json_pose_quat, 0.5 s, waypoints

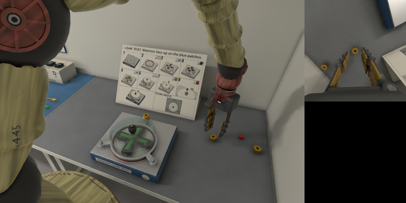R 627 -148 847, -1 0 -100, 25 97 0, 42. Base. Camera 66 -241 1393, 65 45 -61, 56 -83 -3
{"arm": {"position": [0.627, -0.148, 0.847], "rotation": [0.003, -0.124, -0.992, -0.001], "gripper": 0.042}, "base": [0.000, 0.000, 0.000]}

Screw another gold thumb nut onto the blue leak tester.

{"arm": {"position": [0.625, -0.149, 0.811]}}
